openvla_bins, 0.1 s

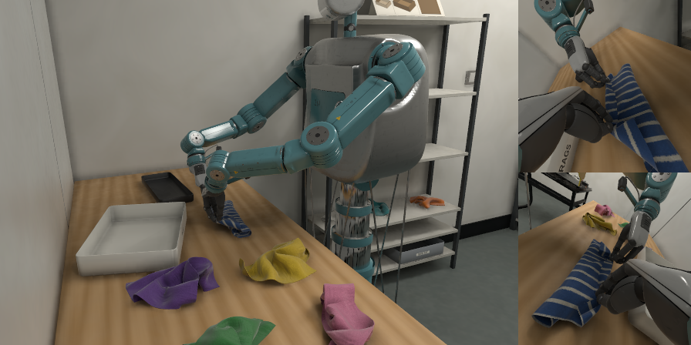R -165 103 1371, 21 91 35, 14 33 -93, 0, tips 15 47 121, 22 54 125, 4 54 124. L -127 140 1240, 14 93 33, 59 19 -79, 0, tips 15 -45 122, 21 -58 125, 4 -54 123. Base. Camera 532, -2 -96 -29

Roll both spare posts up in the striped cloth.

127 131 128 128 128 129 0 128 128 128 128 128 128 128 128 128 127 131 129 128 125 127 0 128 128 128 128 128 128 128 128 128 128 128 128
